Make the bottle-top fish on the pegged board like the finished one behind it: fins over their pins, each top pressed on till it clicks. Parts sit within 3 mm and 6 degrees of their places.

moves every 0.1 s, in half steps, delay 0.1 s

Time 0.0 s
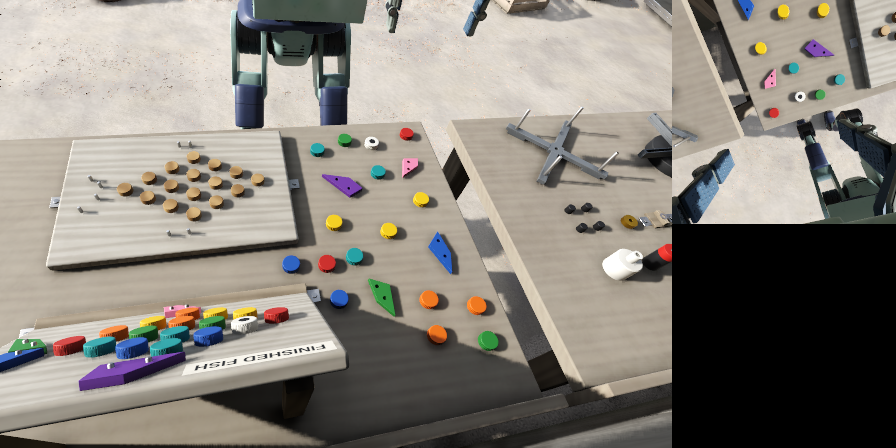C556 R554591417500600499401500486138e502485478

hold
B504498500
B514493500
B528486500
B539480500
B547476499
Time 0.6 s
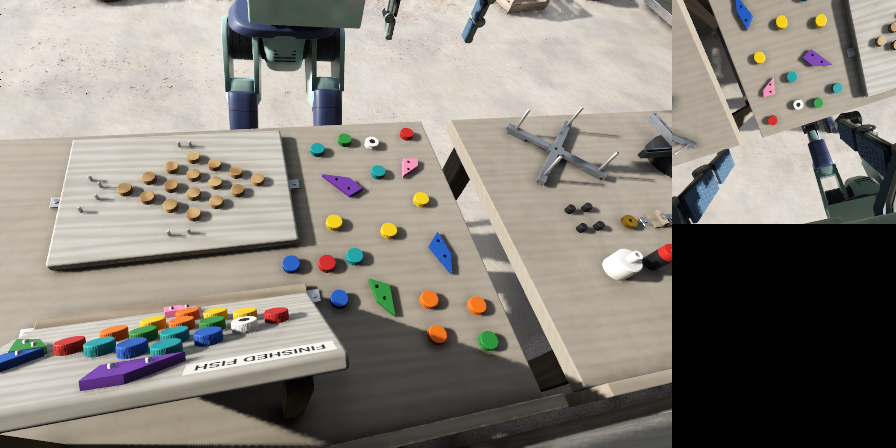C556 R552591411500600499401500486138e500485472

B551474499
B550475500
B544478500
B535482500
B522489500
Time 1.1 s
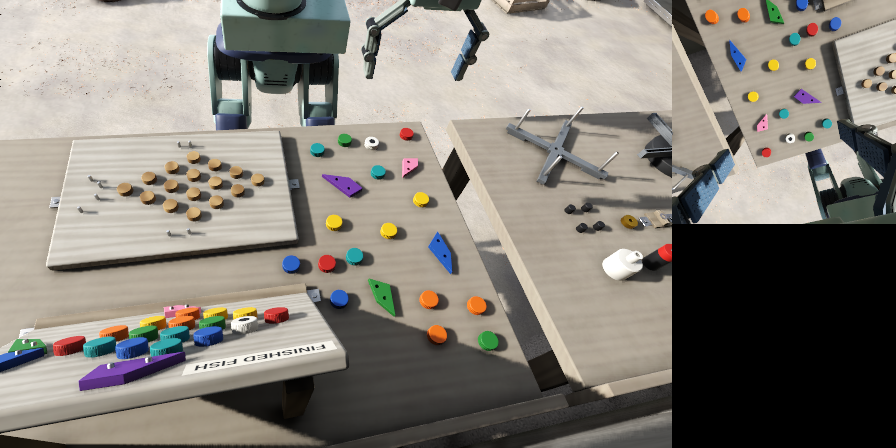C556 R543591383500600499401500486138e490485444

B508496500
hold
hold
hold
hold
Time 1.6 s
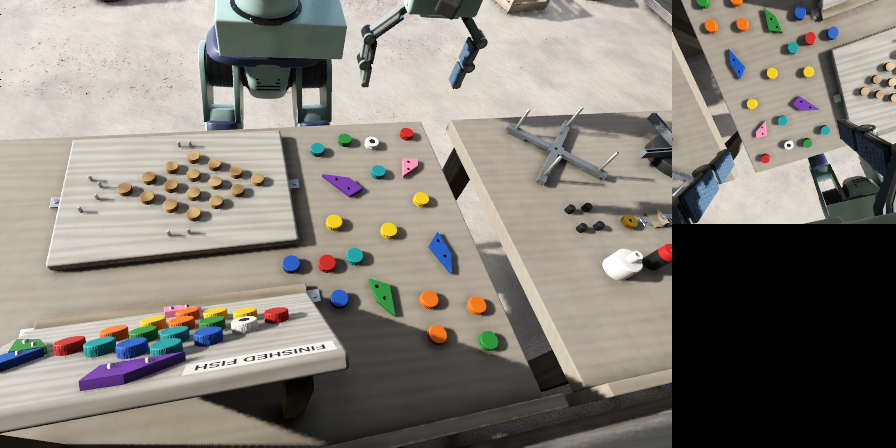C556 R541591378500600499401500486138e488485438

hold
R509516508500502500460
R517532516500506500460
R526550523500508500460
R531560528500510500460
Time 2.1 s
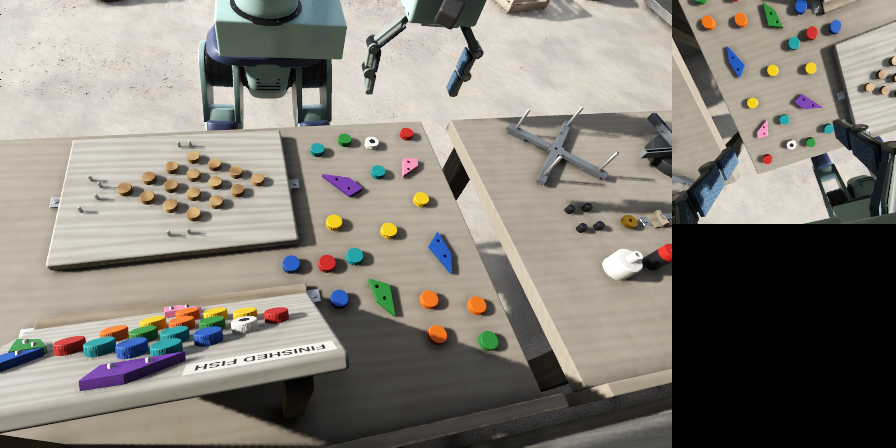C556 R542595379500600500401500488130e489485437

R536572533500512500460
R538578534500512500460
R538582536500512500462
R538582534500512500500
R536584533500512498500
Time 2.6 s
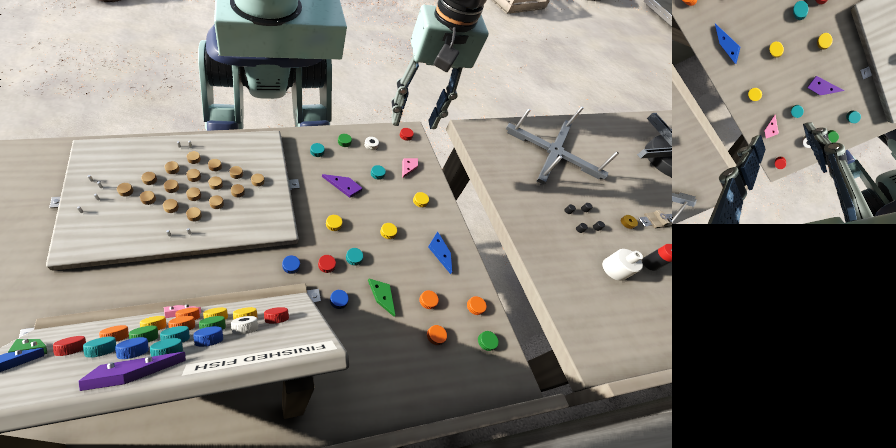C556 R553617389499600500400499500053e498489430

R533584529500512498500
R528582526500512498500
R524576523500512500500
R517564517500510500500
R512548510498508498500
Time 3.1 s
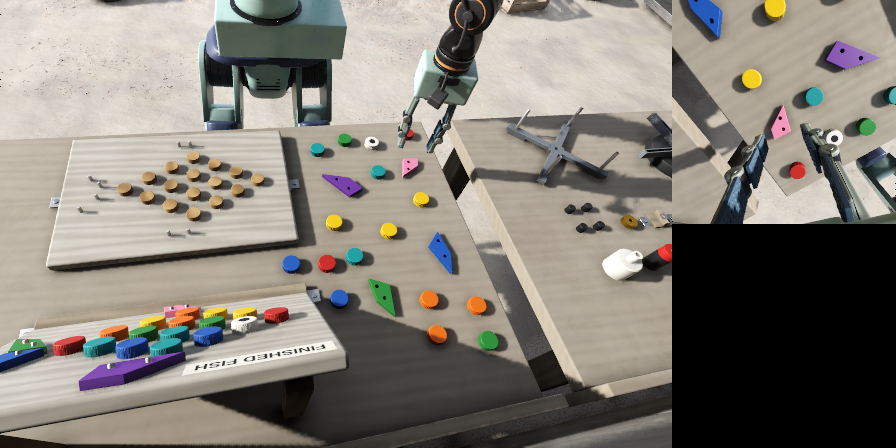C556 R561639396499600500401499511051e514498422

R505524505
hold
R500500498500500500500
R500500498
hold
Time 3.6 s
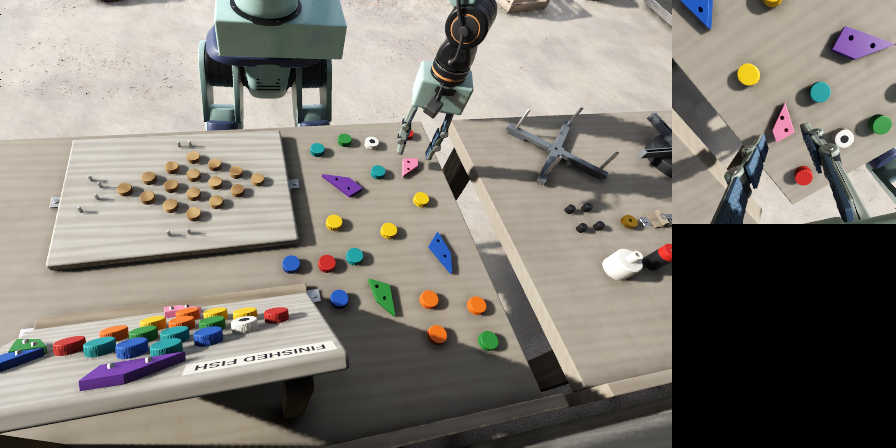C556 R562644397500600500401500514051e518501421

R500502500
R502524502500496500500
R502544502500492500500
R502544500
R500530500
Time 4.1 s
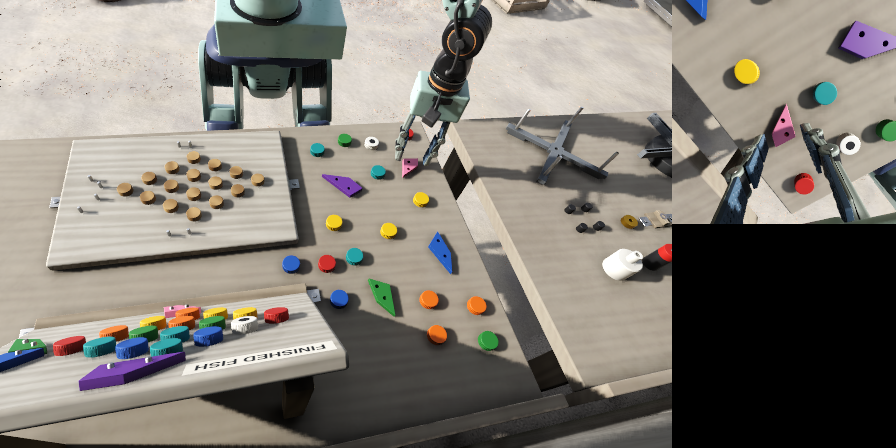C556 R563649397500600500401500511051e521504419

R500514500
hold
R500500500
R500500500500500500460
R500500500500500500460
R500500500500500500460
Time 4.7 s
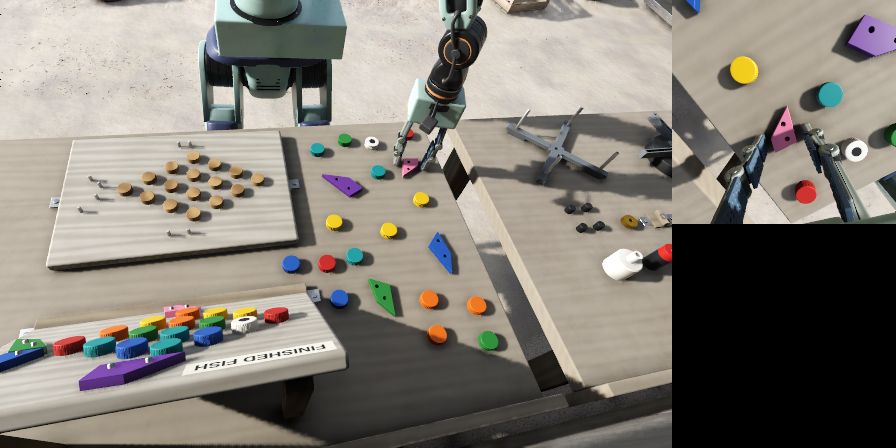C556 R563653397500600500401500510050e523507417

R500500500500500500460
hold
hold
R500496500
R500480500
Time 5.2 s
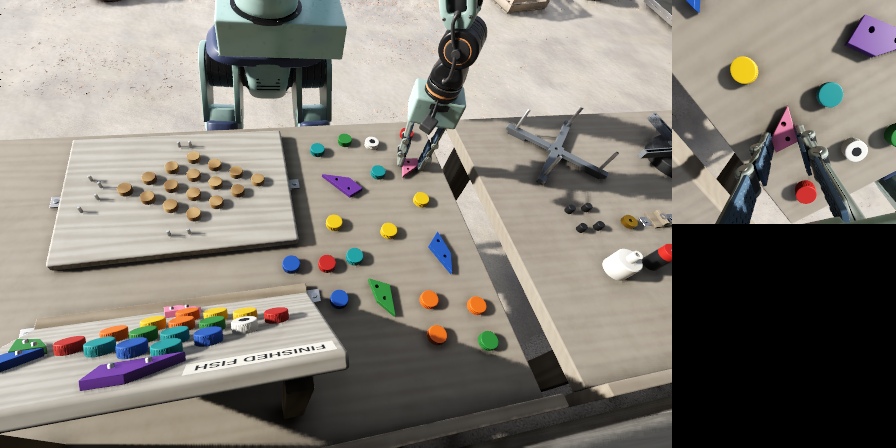C556 R563653397500600500401500510033e523507417

R494460499500496500500
R474444495500484500500
R451442489502472500500
R432456483502464500500
R422474483502464500500
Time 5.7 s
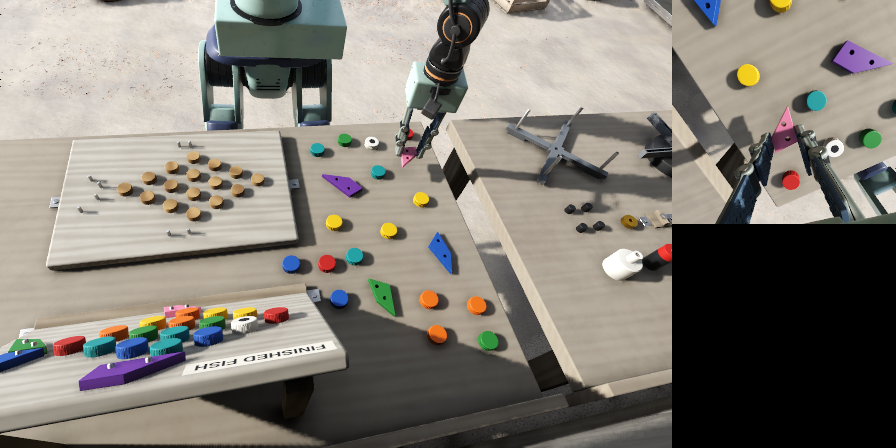C556 R557642396500600500400500499033e514499420

R416488484500464500500
R413496486500464500500
R413500486500464500500
R413500488500464500500
R412500489500464502500
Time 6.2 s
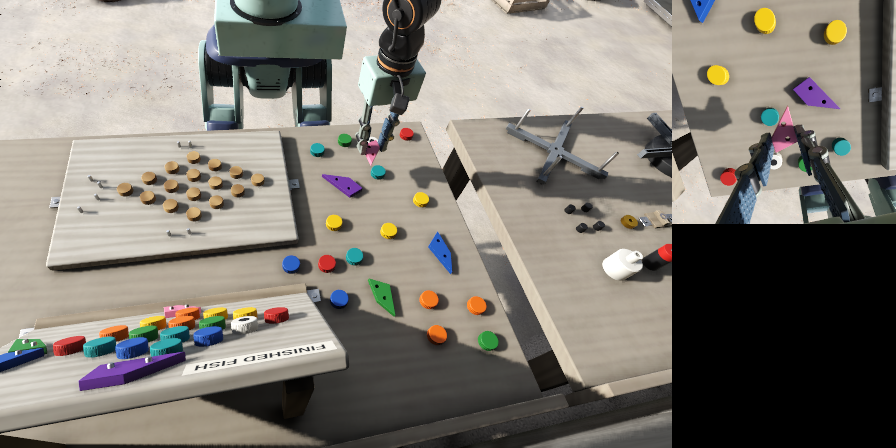C556 R537638392501600500405501468033e497493419

R412500491500464502500
R412500491500464500500
R412500491500464500500
R414500494500464502500
R413500496500462502500
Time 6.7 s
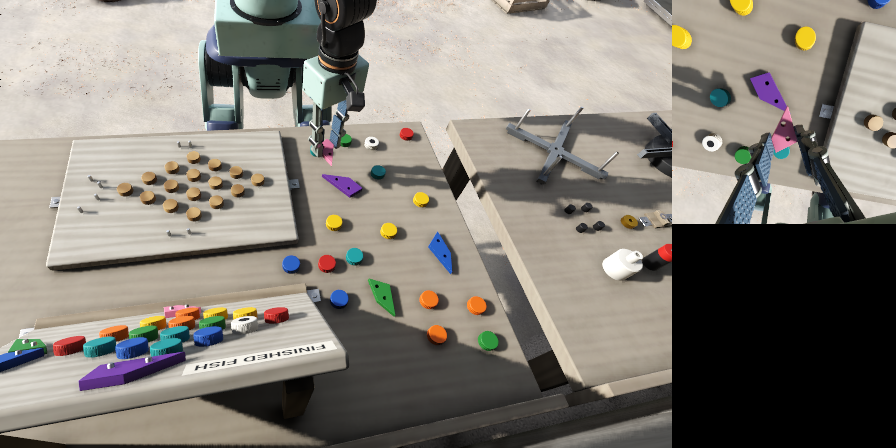C556 R510638389501600500423501436033e483490420

R413500496500464502500
R413500498500464500500
R411500499500464500500
R411500499500464502500
R412498502500462502500
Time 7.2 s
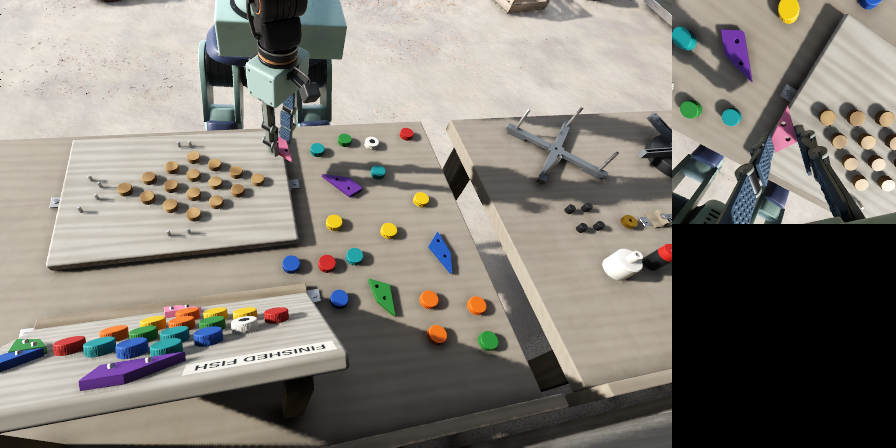C556 R489638388501600500447501415033e470489423

R414498502500462502500
R412500504500464502500
R411500506500464502500
R413500506500464502500e447506521
R411502508500464500500e445508522
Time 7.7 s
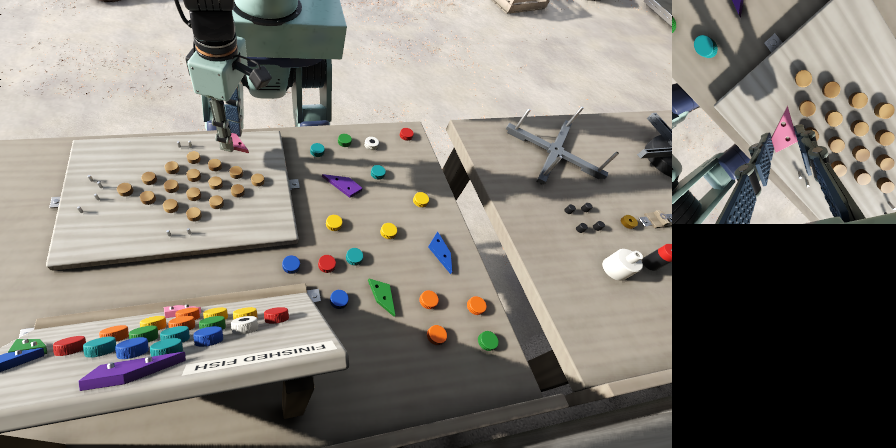C556 R462638389501600500482500402033e457490427

R411504509500464500500e450510519
R415506510500464502500
R431510509500470502500
R448514508500476502500
R471510505
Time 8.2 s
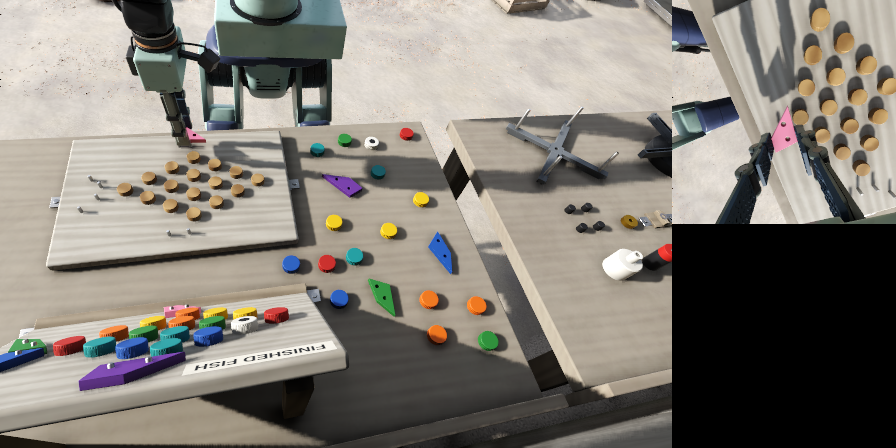C556 R439640391501600500514500401033e443493432

R492502500500496502500
hold
hold
R501508504500502500500
R502514509
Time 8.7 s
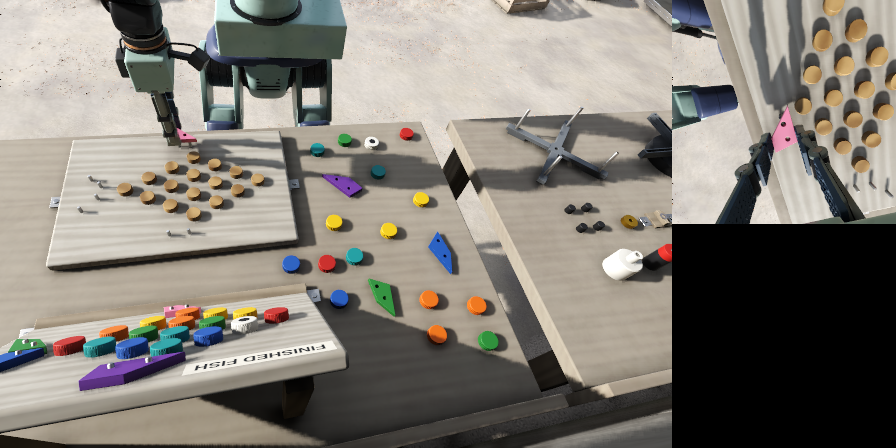C556 R436641392500600500520500402033e441493432

R505514505500502500500
R504510503
R504510501
R504512501
R502514500
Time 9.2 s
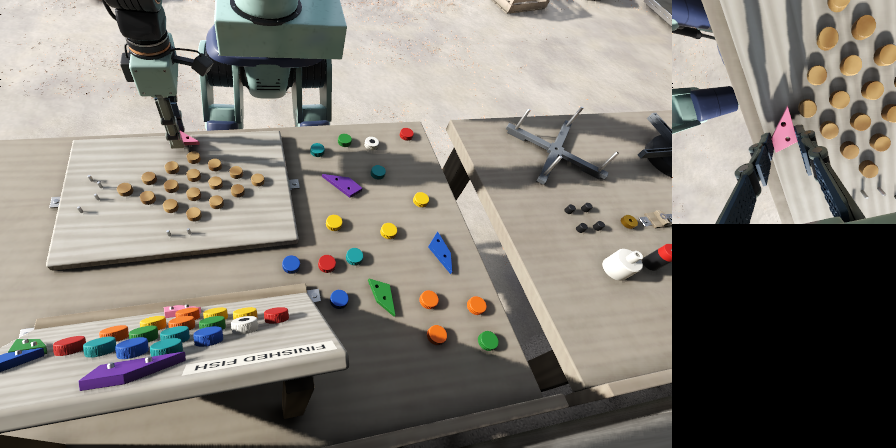C556 R437645393500600500519500402033e440495429

R500514500
R498514500
R498514500
R500508500
hold
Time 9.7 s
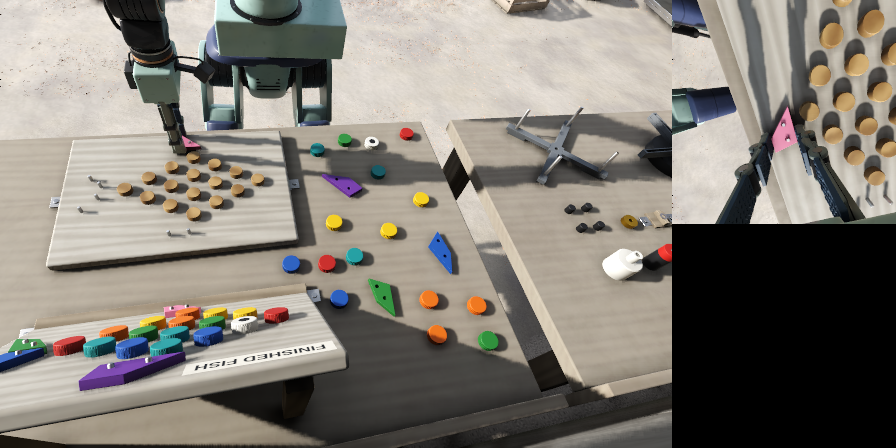C556 R437648393499600500519500402033e439496426

hold
R500508500500500498510
R500508500500500498508
hold
hold
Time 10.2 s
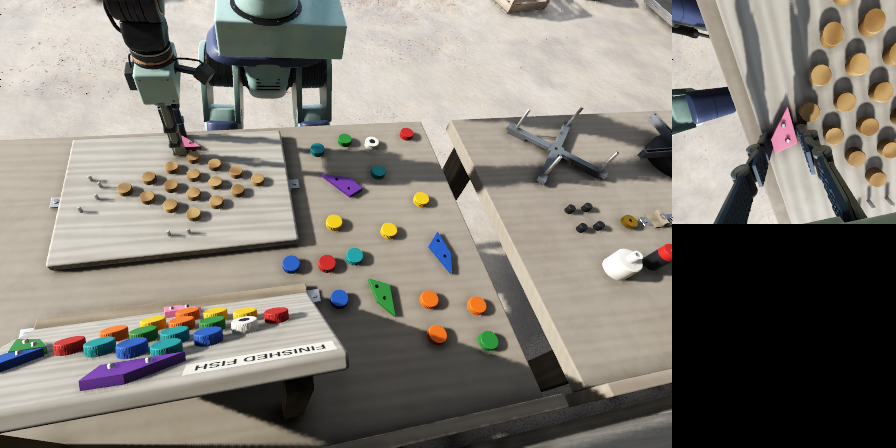C556 R437649393500600500519500402041e438497426

R502492500
R504472499
R521460498500506500511
R546460492500516500500
R574472486500524500500
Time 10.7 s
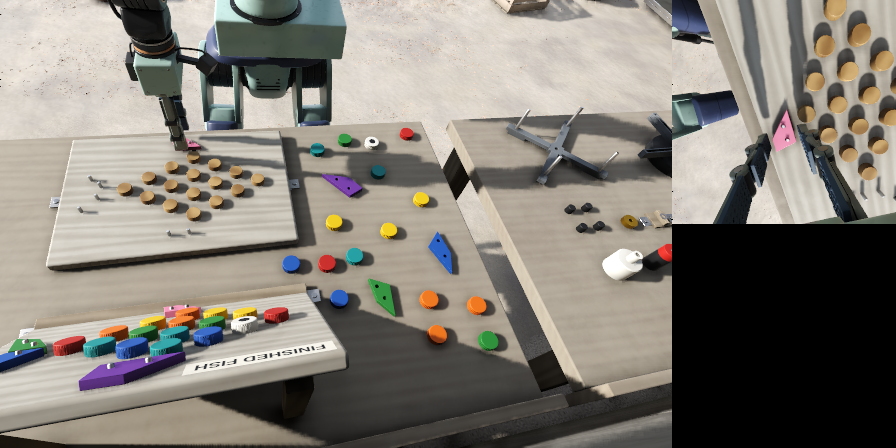C556 R440642392500600500516500401046e441494430

R590484485500526500500
R601494483500526500500
R603498483500526498500
R601500483500526498500
R601502483500528498500
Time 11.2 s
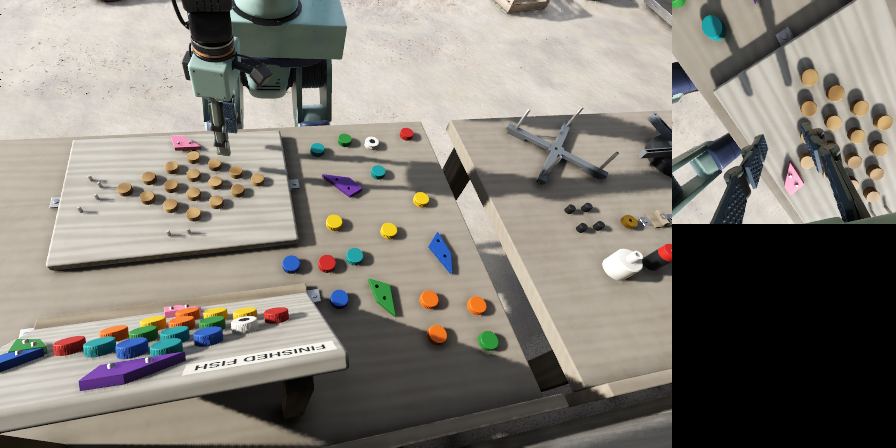C556 R463639388499600500494500400052e457490426

R601502483500528498500
R601502483500526498500
R601500483500526498500
R601500483500526498500
R601502483500526500500
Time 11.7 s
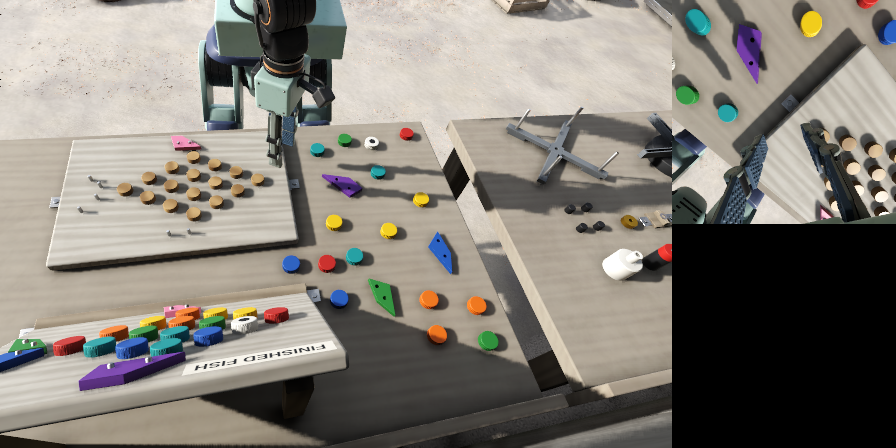C556 R490639384500600500469500405052e471491419

R601506483500526500500
R597510482500526498500
R592514485500526498500
R576520488498524498500
R554524492498520500500
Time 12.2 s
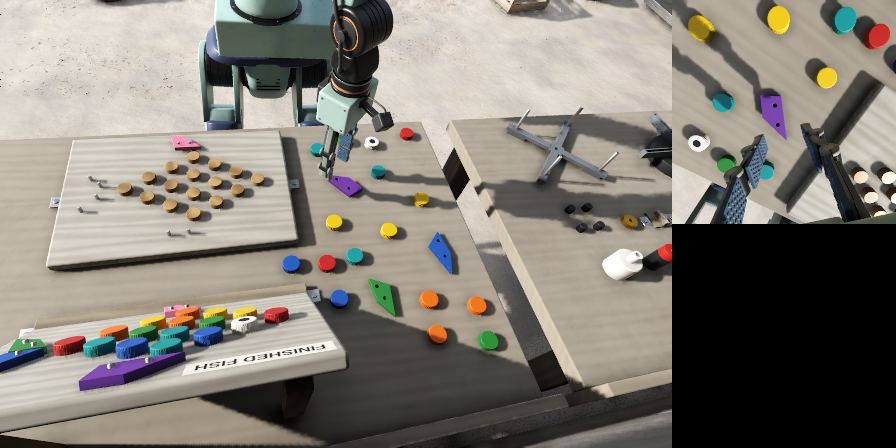C556 R520642379500600501445500417052e486496411

R532520494498514500500
R513510496
hold
R498500500500500498500
R500500500
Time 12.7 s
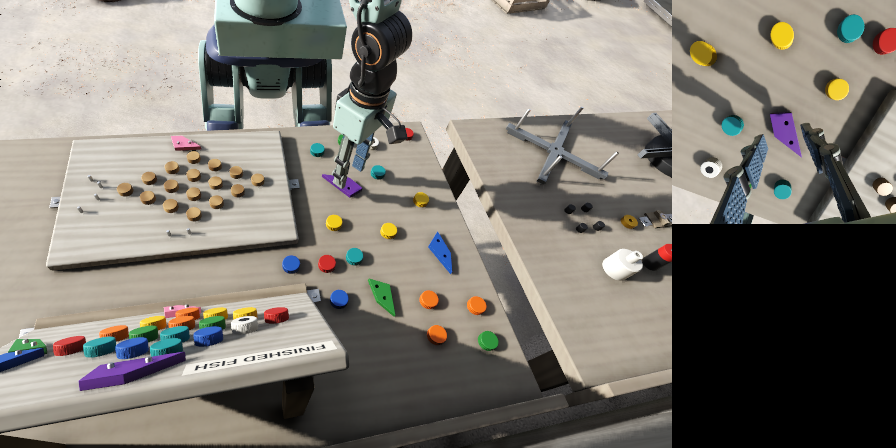C556 R525645378500600500438500422052e493499407

hold
R500510500500502500500
R498528500500506500500
R498538500500506500500
R500534500
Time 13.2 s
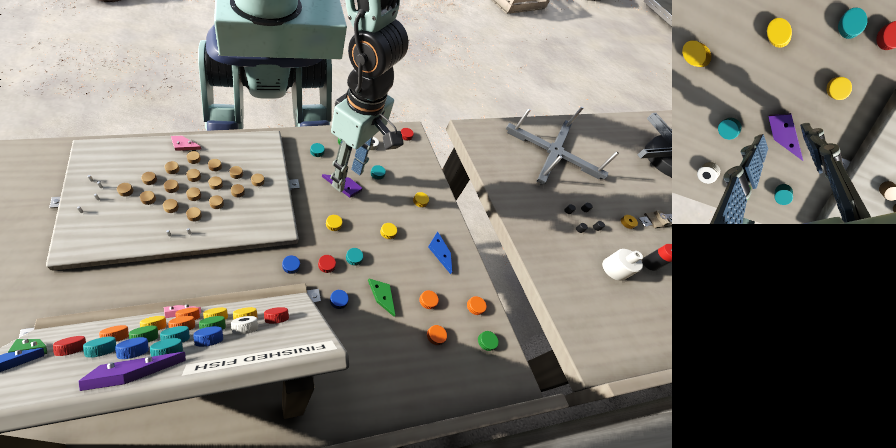C556 R525649378500600500436500423052e494500405

R500522500500500500460
R500510500500500500460
R500502500500500500460
hold
hold
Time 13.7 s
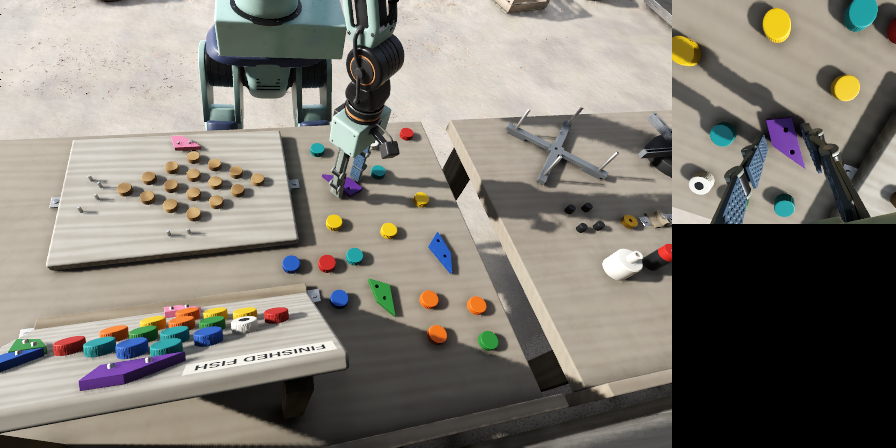C556 R525653378500600501435500424048e497504402

R500500500500500500460
R500500500500500500490
R500500500500500500490
R500490500500500500490
R500470500
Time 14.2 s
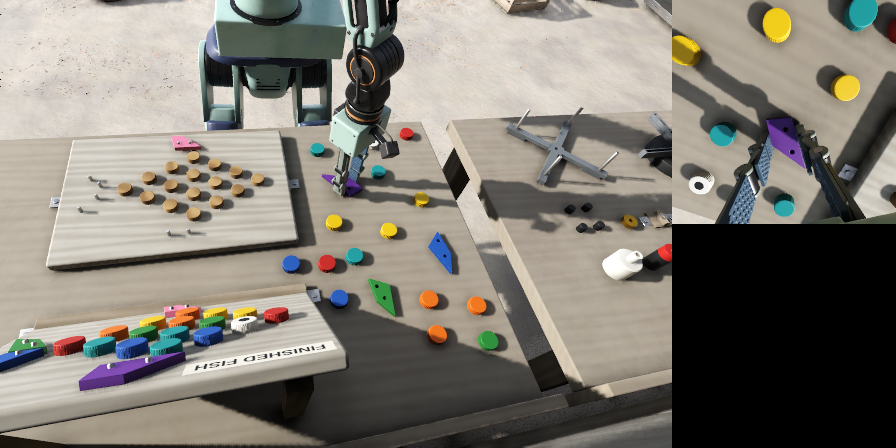C556 R525653378500600501435501424035e497504402

R489454494500516500500
R468446484500544500500
R448452472500562500500
R428464462500568500500e458482518
R417482456502568500500
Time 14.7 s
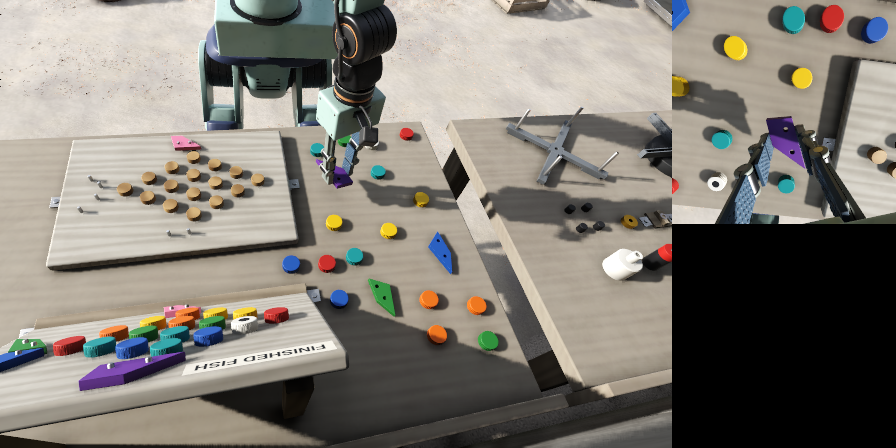C556 R517641373500600500413500450035e490497410

R411494453502568502500
R411500453500568502500
R413500453500568502500
R409500452500568502500
R410500450500568502500
